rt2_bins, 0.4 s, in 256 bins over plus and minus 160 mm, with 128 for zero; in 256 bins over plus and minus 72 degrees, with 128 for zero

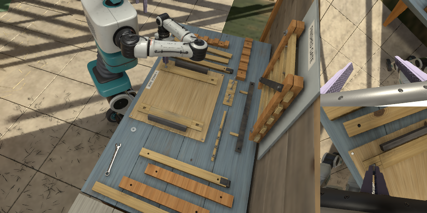R 297 -136 64, -2 -18 -98, 19 -97 17, 6. L 380 389 129, 0 0 -100, 0 -100 0, 128. Base. Camera -219 -1039 1023, 27 52 -81, 88 -47 0

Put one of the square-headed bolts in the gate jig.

0 127 119 124 143 127 128 255 128 128 128 128 128 128 0 128 128 128
